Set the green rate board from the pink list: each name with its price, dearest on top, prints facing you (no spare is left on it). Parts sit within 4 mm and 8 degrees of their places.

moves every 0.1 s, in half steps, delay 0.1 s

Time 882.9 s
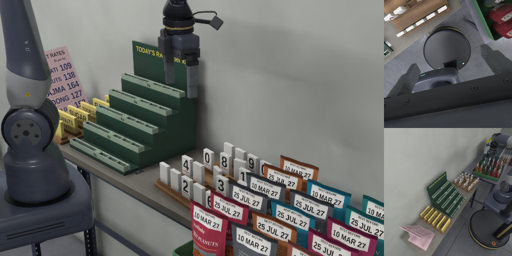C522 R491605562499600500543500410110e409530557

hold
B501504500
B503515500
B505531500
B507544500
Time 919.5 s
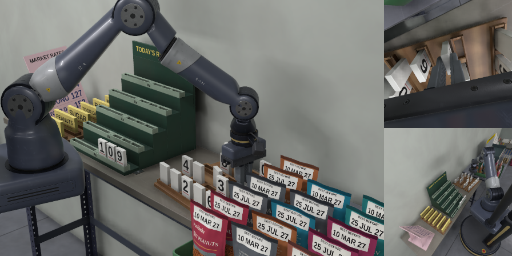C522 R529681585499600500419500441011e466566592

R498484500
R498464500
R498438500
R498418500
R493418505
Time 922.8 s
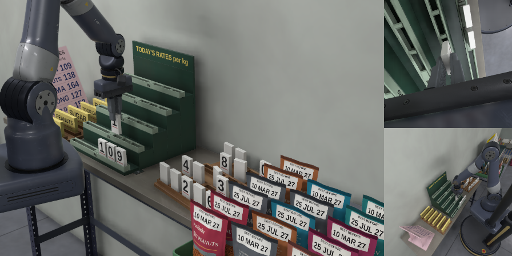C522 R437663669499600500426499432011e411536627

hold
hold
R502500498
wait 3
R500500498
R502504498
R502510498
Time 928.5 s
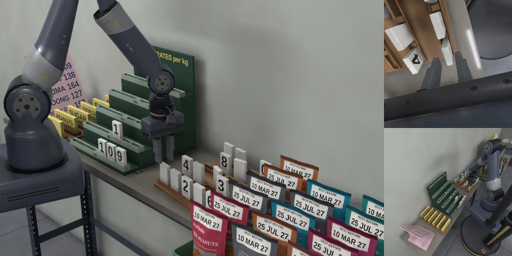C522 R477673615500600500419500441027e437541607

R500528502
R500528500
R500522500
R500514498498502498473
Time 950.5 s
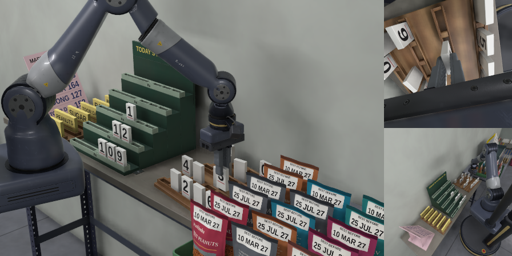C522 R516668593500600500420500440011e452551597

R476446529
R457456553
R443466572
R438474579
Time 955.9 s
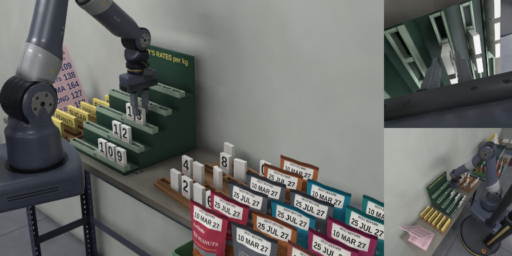C522 R456659670500600499427499432027e418538628

R507472489
R526470471
R546476453500502500500
R564488441
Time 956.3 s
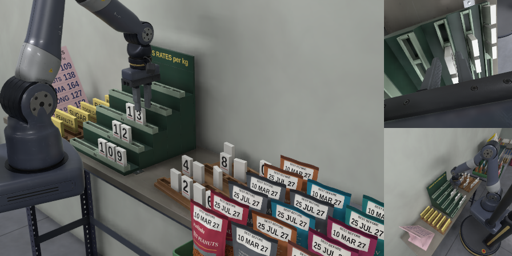C522 R461653665500600499426499433027e417536622

R577502433500504500500
R580516435500504500500
R584528440500504500500
R585536446500504498500
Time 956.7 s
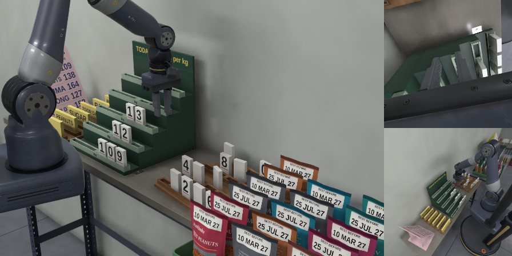C522 R476655653499600500425499434027e424537620

R585542450500506498500
R584544454500506498500
R584544456500506498500
R586540454500506500500
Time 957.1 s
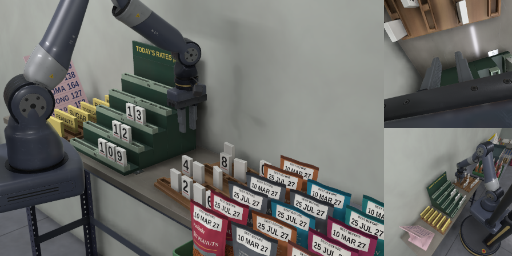C522 R497665642499600501422500438027e442546619

R584536452
R581528451498504498500
R572522454
R553516464500502498500
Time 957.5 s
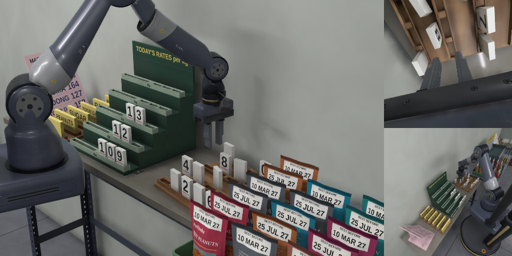C522 R513671633499600500420499440027e453554617

R531510478
R511502489
hold
R498498500
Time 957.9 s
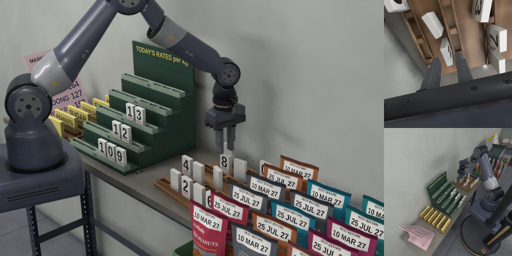C522 R519673629500600500420500441027e458558614

hold
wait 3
R496498501
hold
R498498500
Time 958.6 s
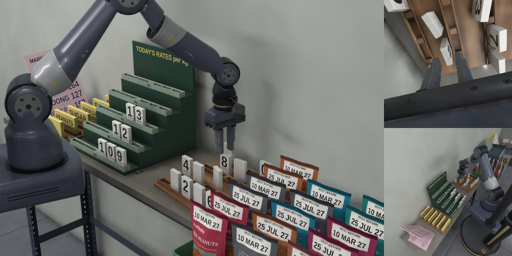C522 R519673629500600500420500441027e458558615

hold
R500500498
R500508500
R504520500
R504526500
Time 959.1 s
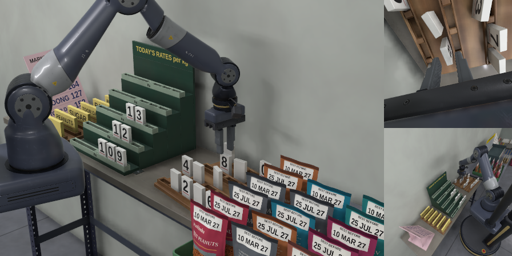C522 R519674629500600500420500441027e459559615

R500528498
R498520498
R498514500
hold
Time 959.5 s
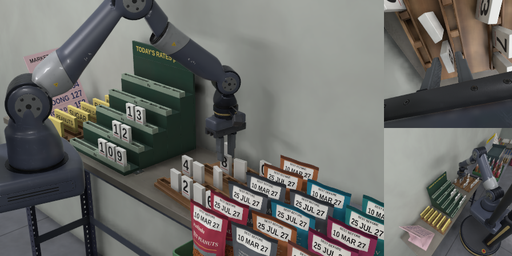C522 R520680629500600500420500441027e461562616

R498502500
R498498498500500500473
hold
hold
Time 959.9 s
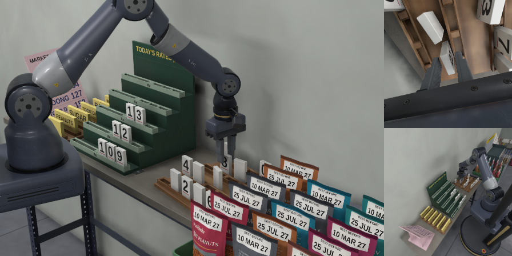C522 R520681629500600500420500441022e461562616

hold
hold
hold
hold
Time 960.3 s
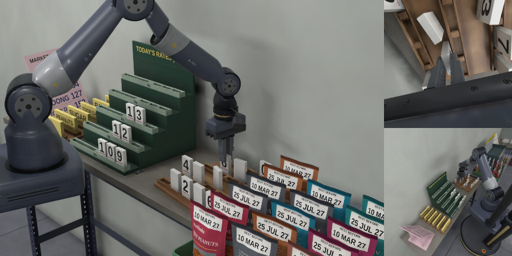C522 R520680629500600500420500441011e461562616

R498484500
R498466500
R500438500
R498416500
R492414503
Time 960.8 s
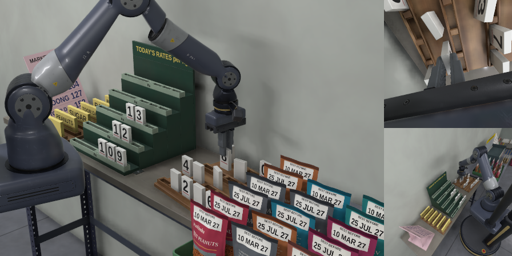C522 R520671629500600500420500441011e456556614

R481430510
R457444523500498500500
R431454540500496500500
R413464550500494502500
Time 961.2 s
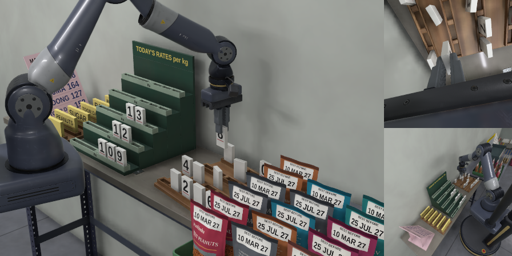C522 R515658632500600500420500440011e449550614

R407474553500494502500
R407482553500494502500
R405486555500492500500
R405490555500492500500
